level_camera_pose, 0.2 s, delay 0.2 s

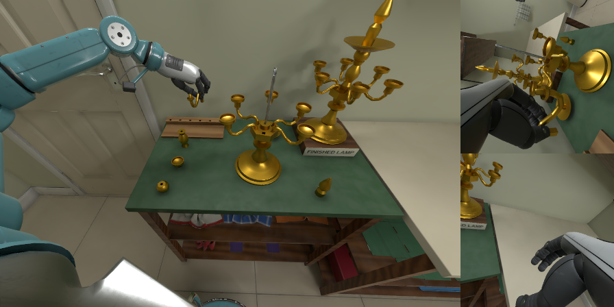R 452 194 100, -9 99 10, 76 0 65, 52, tips 15 13 124, 24 80 125, 6 80 125. L -98 251 497, 21 85 48, -97 15 16, 2, tips 15 -38 124, 24 -54 126, 6 -57 125. Base. Camera 488, 0 72 69, 100 0 0
R613548275491599510576500565052t500500500i500500500m500500500 L475563374521585548403515516002t500500500i500500500m500500500 B500500500

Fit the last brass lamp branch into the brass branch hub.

L494552359525587542404519519000t501489496i498506498m500505498
